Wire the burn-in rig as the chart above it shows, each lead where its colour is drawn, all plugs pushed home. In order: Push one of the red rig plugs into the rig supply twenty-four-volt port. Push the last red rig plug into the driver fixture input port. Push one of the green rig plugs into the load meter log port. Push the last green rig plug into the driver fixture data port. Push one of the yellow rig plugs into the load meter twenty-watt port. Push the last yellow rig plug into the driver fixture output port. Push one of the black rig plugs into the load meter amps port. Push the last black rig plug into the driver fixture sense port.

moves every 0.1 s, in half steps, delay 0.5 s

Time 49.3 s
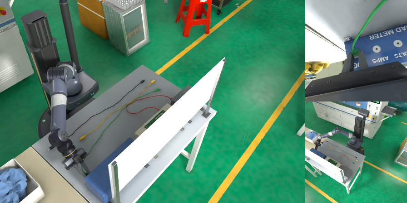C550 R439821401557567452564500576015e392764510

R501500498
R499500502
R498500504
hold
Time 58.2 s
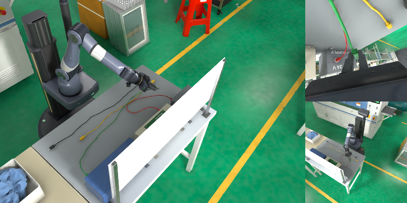C550 R520816545573566516479500598015e411736566

R477500430500538500500
R483506427500538500500
R487512427499538502500
R496516427499538502500
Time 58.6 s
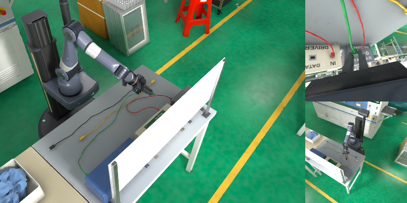C550 R514813531575566495507500600015e405734568

R505520432500538500500
R513524443500534500500
R517524457498528499500
R518520471498516499500
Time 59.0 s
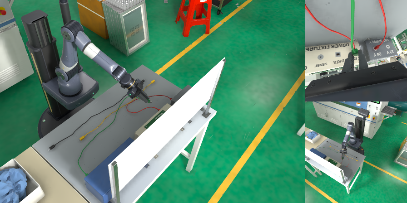C550 R510813515570566474534500594015e404733567

R515516481500508500500
R507508488
hold
hold
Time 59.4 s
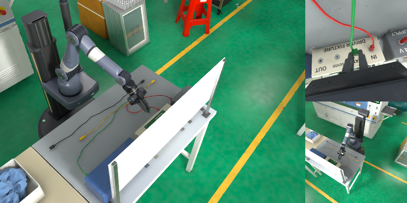C550 R511818500560567455560500580015e414738562

hold
hold
hold
R501500498
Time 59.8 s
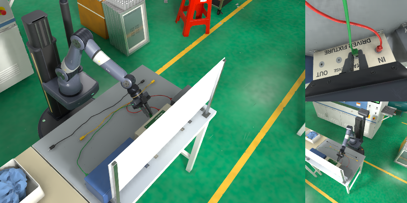C550 R514821496557567452564500576015e417740560

R505500496498502499500
R505498496
R505498496
R506498494
R506498494
R506498494
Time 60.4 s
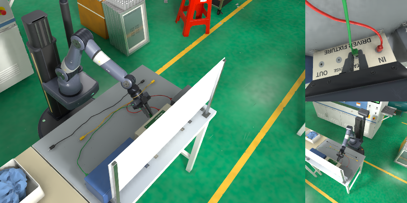C550 R515821496557567452565500576015e417740560

R507498492
R509498491
R512500491
R512500491
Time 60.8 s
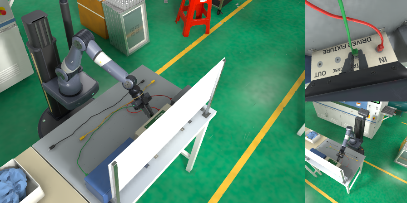C550 R516821495557566451565500576015e419741559

R514500487
R515500485
R510500490
R510500490499500497500
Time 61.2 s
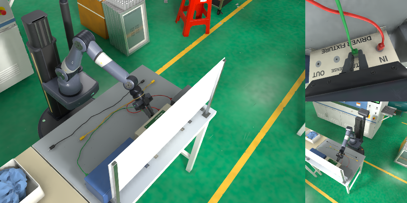C550 R517821494556567451565500576015e420742558

hold
hold
R505500496
R500500500
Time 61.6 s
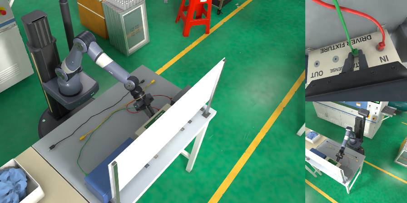C550 R518821493556567451565500576015e421742558

R497500501
R496500503
hold
R496498503
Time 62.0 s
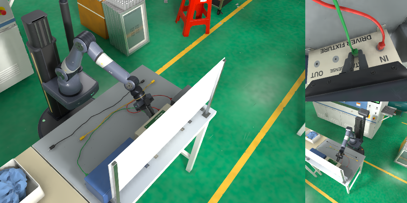C550 R518821493556567451565500576015e421742558

hold
hold
R497498501
hold
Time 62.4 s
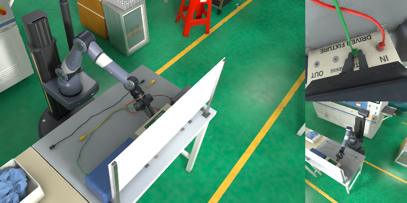C550 R518821493557566451565500576015e420742558

hold
hold
R497498501
hold
hold
hold
R497498501500500500516
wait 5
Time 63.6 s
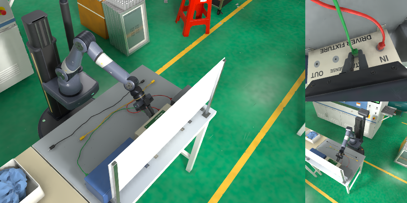C550 R518821493557566451565500576015e420742558

R492478507500502500500
R481460510500506500500
R458454502500518500500
R437464491500530500500
R427474483500538500500
R423484478500538500500
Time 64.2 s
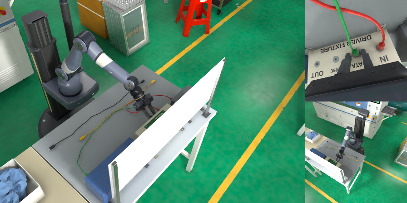C550 R518821493557566451565500576031e420742558

R419490474500538500500
R420494472500538500500
R421496473502540501500
R421496473502540501500
